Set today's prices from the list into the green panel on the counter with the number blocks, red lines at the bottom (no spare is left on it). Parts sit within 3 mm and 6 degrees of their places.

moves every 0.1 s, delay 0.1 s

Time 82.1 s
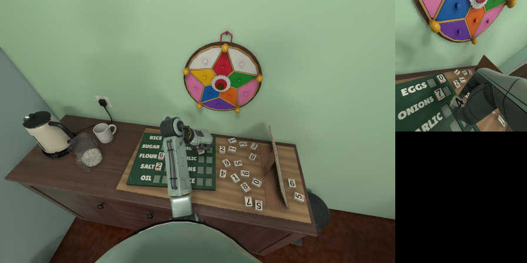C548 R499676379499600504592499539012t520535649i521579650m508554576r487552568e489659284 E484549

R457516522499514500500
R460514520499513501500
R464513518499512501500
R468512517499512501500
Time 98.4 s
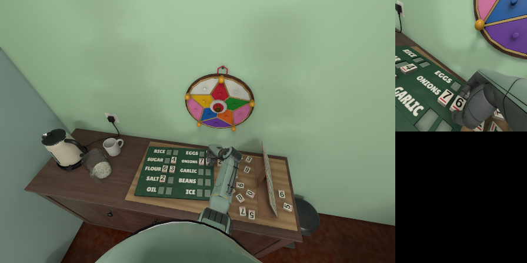C548 R516728394474597498487499599022t519528648i520583650m508554576r486552567e511657287 E484549

R500505500
hold
R500501500
hold
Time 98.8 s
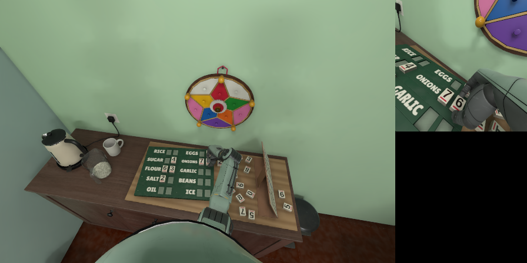C548 R516730394474597498488499599022t520527648i520583650m508554576r486552567e512657287 E484549

R500501500
hold
hold
R500499500
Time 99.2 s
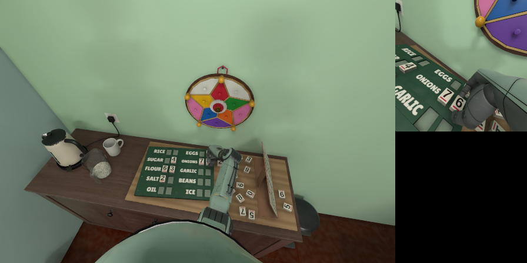C548 R516730395474597498488499599022t520527648i520583650m508554576r486552567e512657287 E484549

R500496500
hold
R500498500
hold
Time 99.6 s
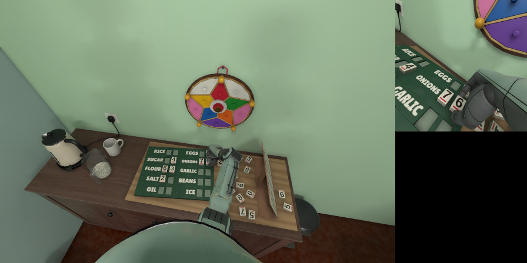C548 R516729394474597498488499599022t520527648i520583650m508554576r486552567e511657287 E484549

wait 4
R500501500500501500500
R500502500
R500503500
R500503500
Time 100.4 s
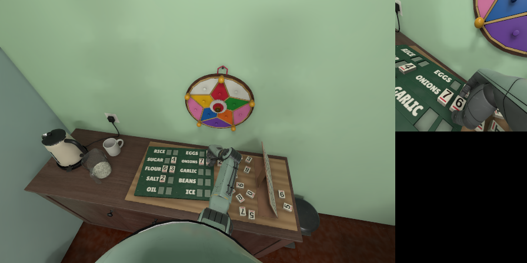C548 R516729394474597498489499599022t520527648i520583650m508554576r486552567e511657287 E484549

R500502500
hold
hold
hold
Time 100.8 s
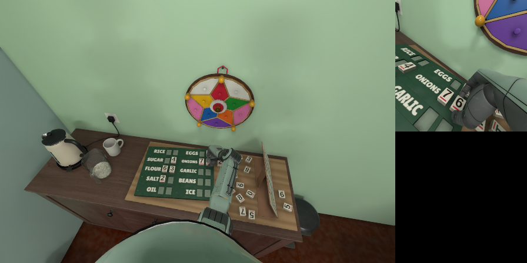C548 R516730394474597498489499599022t520527648i520583650m508554576r486552567e511657287 E484549

Rt501507499i500494499
R500499500t499500500i500499500
Rt500499500i500501500
Rt500499500
Ri500501500
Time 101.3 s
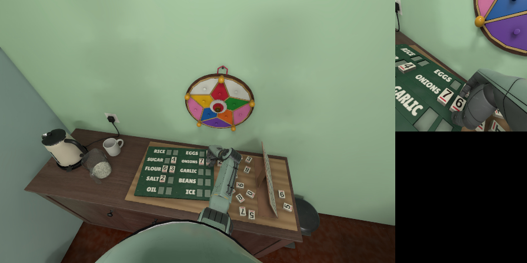C548 R516730394474597498489499599025t519526649i520585650m508554576r486552567e511657287 E484549

Rt500499500i500501500
Rt500496500i500504500
Rt500495500
Rt500497500i500504500m500499503r500499503
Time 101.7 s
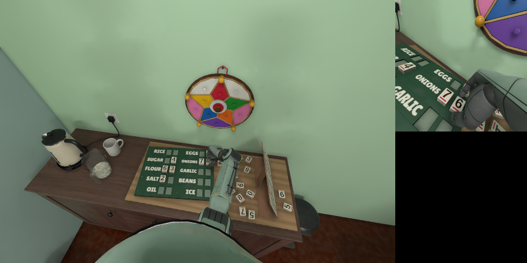C548 R516730394474597498489499599028t519523649i520587650m508554576r486552567e511657287 E484549

Rt501500500m500499507r501498507
Rr501497508
Rt500501500m500500507r501498507
R500497500m500500506r500499504
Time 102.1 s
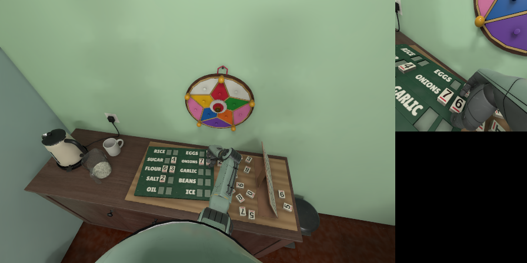C548 R516730394474597498489499599030t520522648i520590650m508553583r487549575e511657287 E484549

R500492500
R501487500500500499500r500500501
R502484500500501498500m500500502r500500502
R507485500500503496500
